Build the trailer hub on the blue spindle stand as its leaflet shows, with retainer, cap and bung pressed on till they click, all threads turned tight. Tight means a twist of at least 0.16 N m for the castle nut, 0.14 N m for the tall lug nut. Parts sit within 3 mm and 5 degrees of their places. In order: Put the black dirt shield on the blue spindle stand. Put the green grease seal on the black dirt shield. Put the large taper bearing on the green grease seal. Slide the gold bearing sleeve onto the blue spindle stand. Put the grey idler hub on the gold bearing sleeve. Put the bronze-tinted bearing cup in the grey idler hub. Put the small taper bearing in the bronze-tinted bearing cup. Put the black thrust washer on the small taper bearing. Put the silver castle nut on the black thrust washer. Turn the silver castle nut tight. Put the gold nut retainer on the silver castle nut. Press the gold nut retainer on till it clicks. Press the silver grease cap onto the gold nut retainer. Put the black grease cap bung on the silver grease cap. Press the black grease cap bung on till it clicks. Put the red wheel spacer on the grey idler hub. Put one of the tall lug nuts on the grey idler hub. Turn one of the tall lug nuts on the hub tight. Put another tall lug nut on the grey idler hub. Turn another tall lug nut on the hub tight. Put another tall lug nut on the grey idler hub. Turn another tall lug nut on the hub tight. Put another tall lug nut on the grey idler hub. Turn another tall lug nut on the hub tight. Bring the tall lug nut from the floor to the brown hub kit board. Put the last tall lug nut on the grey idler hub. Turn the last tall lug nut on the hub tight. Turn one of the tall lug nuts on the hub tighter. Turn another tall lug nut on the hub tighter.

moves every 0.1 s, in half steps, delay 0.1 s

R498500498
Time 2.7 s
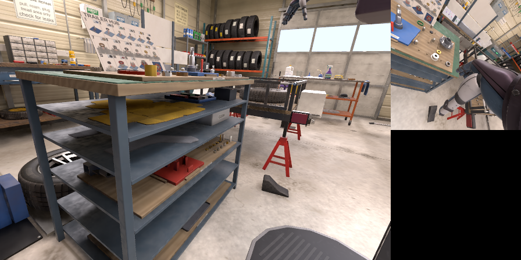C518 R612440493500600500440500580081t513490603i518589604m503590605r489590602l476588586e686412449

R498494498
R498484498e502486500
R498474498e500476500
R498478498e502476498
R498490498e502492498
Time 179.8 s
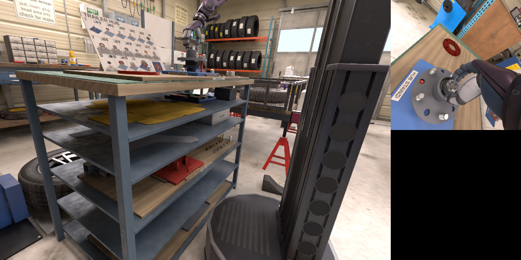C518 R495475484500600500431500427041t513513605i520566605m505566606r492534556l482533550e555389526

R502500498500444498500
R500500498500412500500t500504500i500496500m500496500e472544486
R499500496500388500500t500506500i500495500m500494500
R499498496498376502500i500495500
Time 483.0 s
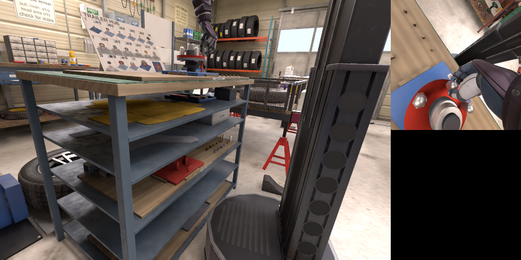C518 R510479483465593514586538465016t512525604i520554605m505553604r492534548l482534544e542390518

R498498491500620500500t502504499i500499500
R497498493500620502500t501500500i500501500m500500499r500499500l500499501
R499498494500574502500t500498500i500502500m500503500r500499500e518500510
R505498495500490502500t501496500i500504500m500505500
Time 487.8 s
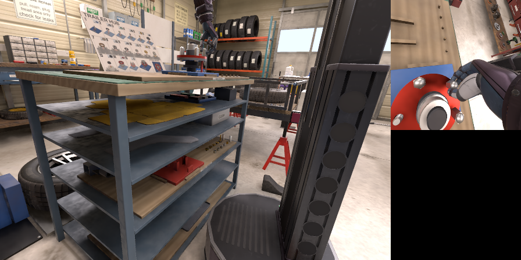C518 R510479483463593494591538515015t513527604i520555605m505553604r492534553l483533548e540388517

R501500496502544500500t501515495m500494498r500500498l500500498
R499500494500586500500t501516495i499492498r500500498
R500500492500614500500t502513496i499494498m500495498r500500498l500501498e518510510
R500500492500620500500t502510497i499495499m500496499r500500498e518508510
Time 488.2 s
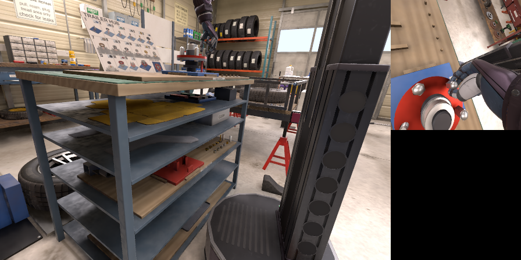C518 R510479483463593504592538491014t511527604i520554605m505553604r492534551l482533546e541390517

R498498491500620502500t503511497r500500498l500501498e524506513
R498498491500620502500t503509498i499496499m500497499e528508514
R498498491500620502500t501503499i500498499m500499499r500500501l500499500e530508515
R497500493500606500500t500499500i500501500m500502500l500500501e528504514
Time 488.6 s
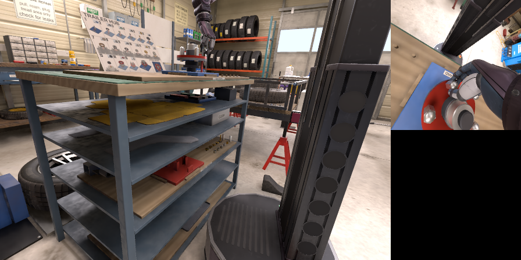C518 R509479483476593529559538429015t511526604i520554605m505553604r492534548l482534544e545391519

R501500494500532500500t500497500i500503500m500504500l500500501
R507498497500450500500t501496500i500506500m500506501
R508498500500394500500t502494500i500506500m500506501r500500502l501499502
R506498501500380500500t503500500i500497500m500498501r500500506l501499505e476490489
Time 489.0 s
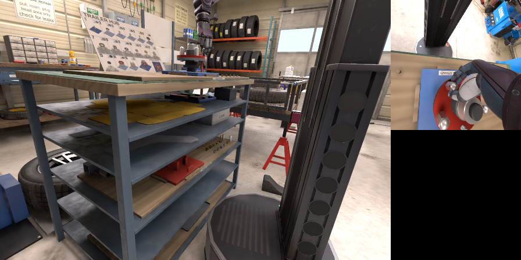C518 R510479483485593535537538415022t510522604i520557605m505556604r492534550l482534545e547392520

R503500503500378500500t502507499i500497500m500498500r500500505
R503500505500380500500t502515497i499495499m500495498r500501501l500500501
R503500503500380500500t500501500i500501500m500499500r500500501l500500501e478486489
R504498501500394500500t500505499i500497500m500497500r499500500
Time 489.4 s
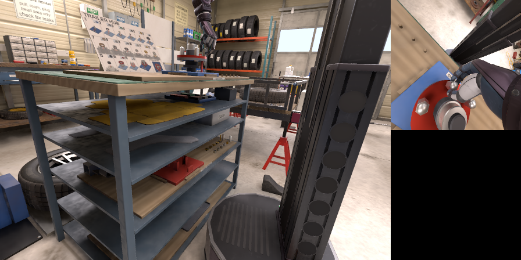C518 R510479483465593514586538466019t513524604i520556605m505555604r492534555l482533549e542390518

R503498497502466500500t500512496i499495499m500495498r500500498l500500498
R501498494502550500500t501516495i499493498m500493497
R500500492500606500500t501511497i499495499m500496499l501500498
R500500492500620500500t501509497r500500498l501501498e520510511
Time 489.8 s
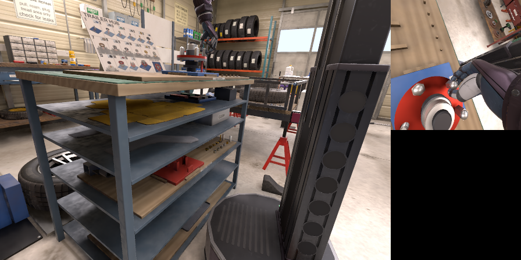C518 R510479483462593504592538491015t513526603i520555605m505553604r492534553l482533548e541389517

R500498492500622500500t502511497i499495499m500496499r500500498e524506513
R497498493500620500500t502509497l500500499e524504513
R497498493500620502500t501504500i500499500m500499500r500500501l500499501
R497498493500606502500t500499500i500502500m500502500
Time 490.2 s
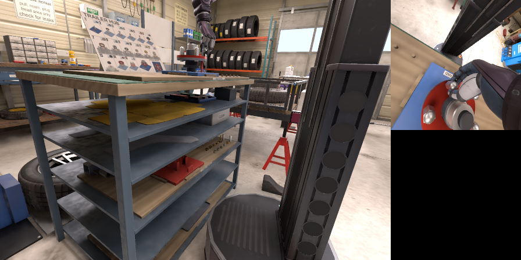C518 R509479483476593529559537429015t512525604i519554605m505552604r492534551l483534546e545391519

R501498494500534502500t500497500i500504500m500504500
R505500497500452500500t501496500i500506500m500506500
R506500499500396500500i500503500e476492489
R506498501500380500500t501501500i500497500m500498501r500500503l500500503
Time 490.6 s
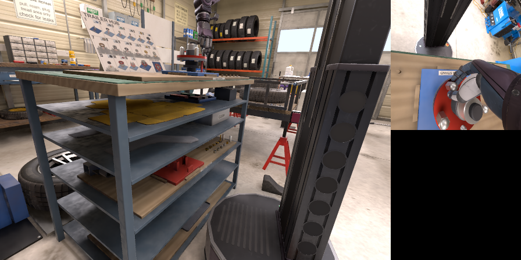C518 R510479483485593535537538415023t511521604i520558605m505556604r492534552l482533547e547392520

R505498503500378500500t501501500i500497500m500497501
R505498505500378500500i500497501m500497501
R503500505500380500500t501502500i500501500m500501500e476484489
R501500504502394500500t501509498i500497499m500497498r500500499
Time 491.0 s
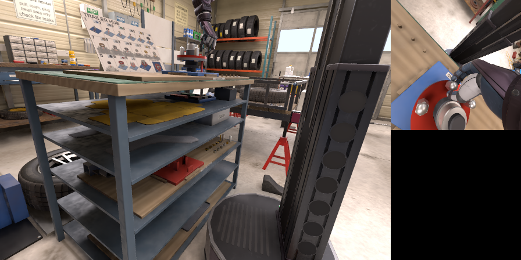C518 R510479483465593514586538465022t513521604i520557605m505555605r492534555l482533550e543391518

R500500498502468500500t501516496i499494498m500494497r500500497l500500498
R499498494500550500500t501517495i499492498m500492497
R500498492500606500500l501500498
R500500492500618500500r500500498l501500498
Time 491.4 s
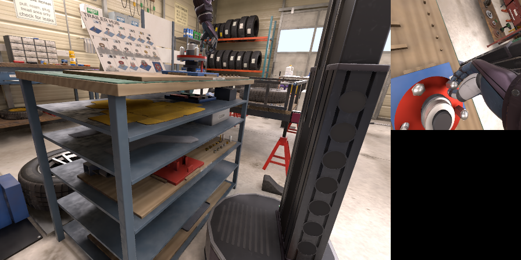C518 R510479483462593504592538491015t513526604i520555605m505553604r492534553l482533548e541389517

R500500492500620500500t502512497i499494499m500494499r499500498e522510511
R498498491500622500500t502510497i499496499m500496499e524504513
R497498493500620502500t501504499i500499500m500499500r500500501l500500501e526502514
R497498493500606502500t500500499i500502500m500502500
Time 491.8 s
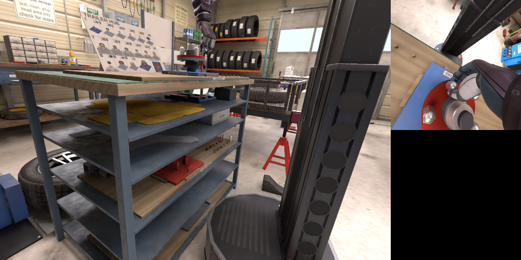C518 R510479483476593529559537429015t512525604i519554605m505552604r492534551l483533546e545391519

R501498496500534502500t500498500i500504500m500504500
R505500497500452500500t501497500i500505500m500506500
R506500499500396500500t501498500i500503500
R506498499500380500500t501500501i500497501m500498501r500500504l500500503e474490488
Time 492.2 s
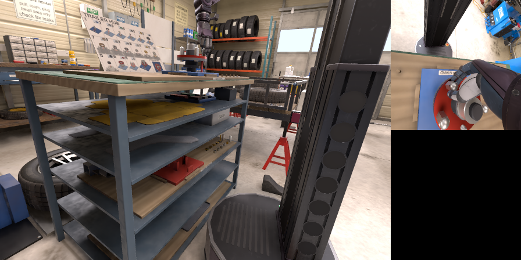C518 R510479483485593534537538415022t511522604i520558605m505556604r492534552l482533547e547392520

R505498503502378500500i500497501
R503498505502380500500t501500500i500496500l500500502
R503500505500380500500t501507498m500499499
R501500504500386498500t501514496i500494498m500496498r500500498l500500498e480486489
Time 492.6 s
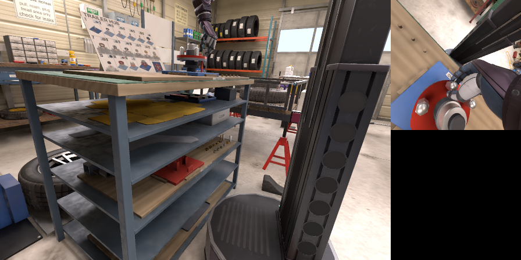C518 R510479483465592514586538466021t512521605i520556606m505555605r492534556l482533550e542390518

R500500502500424498500t502520494i499491497m500493497
R500498498502466500500t501517495r500500497l501500498
R500498498m500493497l501500498
Rr500500498
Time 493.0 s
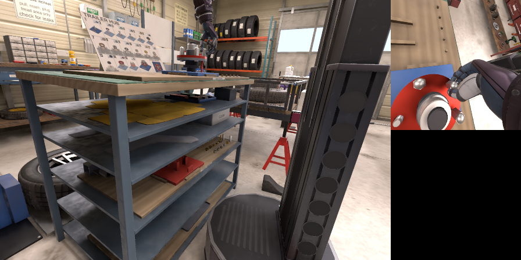C518 R510479483463593494592537514015t513526604i520554605m505554604r492534554l482533548e540389517

R500498498500500500500t501515495r500500498l500500498
Rt501514496r500500498l500500498
Rr500500498
Rt501513496i499493498m500494498r499500498l500500498
R501500496500524500500t501511496r499500498
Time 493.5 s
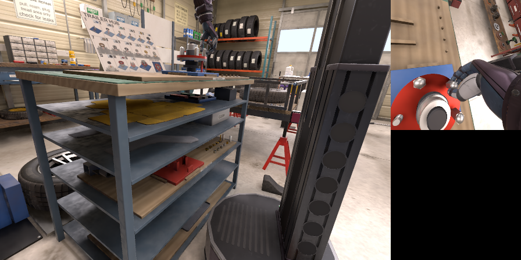C518 R510479483463593494592537515015t513526604i520554605m505554604r492534550l483533545e540389517

R501500494500566502500t500510497i499494498m500495498r500501498l500501499
R502500492500602502500t500509497l500501499
R500500492500616500500t501510497r500501499e520510511
R498498491500620500500t502511497i499495499r500501499l500501499e518506510
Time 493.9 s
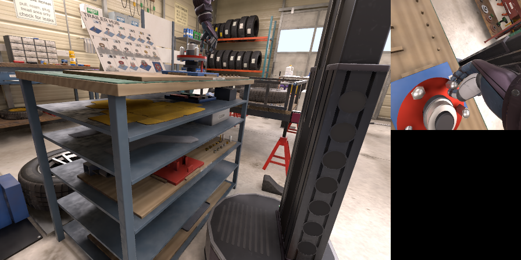C518 R510479483463593507591538482015t512526604i520554605m506553604r492534548l482534544e542390518

R498498491500620500500t503514496i499494499m499495498
R497498493500622500500t501507498i499497499m500498499
R497498493500622500500t499500500i500500499m500501500r500499501l500499501
R499500494500574502500t500498500i500502500m501503501
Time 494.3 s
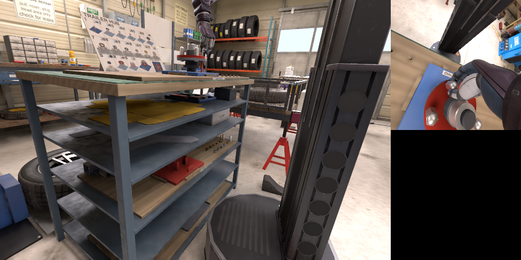C518 R510479483479593531552537423015t512525604i520554605m505552604r492535547l482535543e546392520

R503500497502490502500t501496500i500504500m500505500e498496500
R507498497502416500500t502494500i500507501m500506501r500500501l500500501
R506498501500384500500t502494500i500505501m500505501r500500503
R506498501500380500500t502503500i500500501m500500501r500500507l501499506
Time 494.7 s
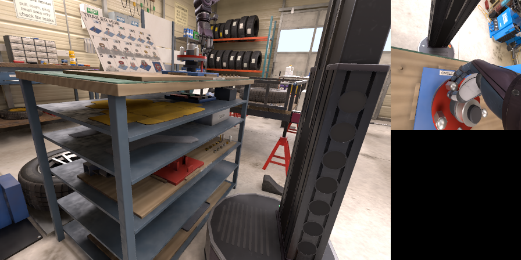C518 R510479483482592533544538419025t511521604i520558605m505557604r492534549l482534544e546392520

R505500505500380500500t501512498i499495499m500496499r500500505l501499505e476488489
R503500505502380500500t500506500i500494500m500495500r499500504l500500504
R501498504502378498500t500502500i500498500m500499500
R502498500500426498500t500508498i500496499m500497499r500500499l500500499
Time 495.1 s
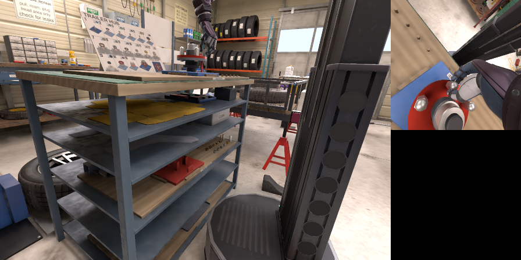C518 R510479483463592510589538474020t513524604i520556605m505556605r492534555l482533549e542390518

R501498496500510500500t501515495i499493497m499495497r500500497l501500498
R502500492500584500500t501514495m499494497e513508507
R500500492500616500500t501509498i499494499m500496499r500500498l501500498e518508510
R500500492500622500500t502510497r500500498l500500498e520508511
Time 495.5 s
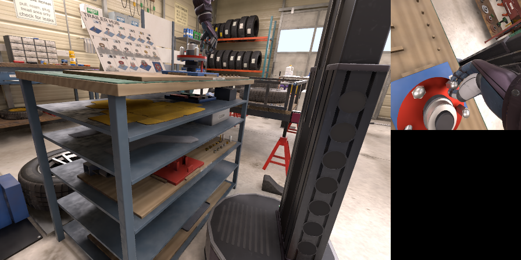C518 R510479483463593507591538483015t512526603i520555604m505553603r492534553l482533548e542390517

R498498491500622500500t502512497i499494499r500500498e526508514
R498500491500622500500t501506498i499497499m500498499r500500499e528508514
R495500493500620502500t500501500i500500499m500500499r500500501l500500501
R499498494500574502500t500498500i500503500m500503500
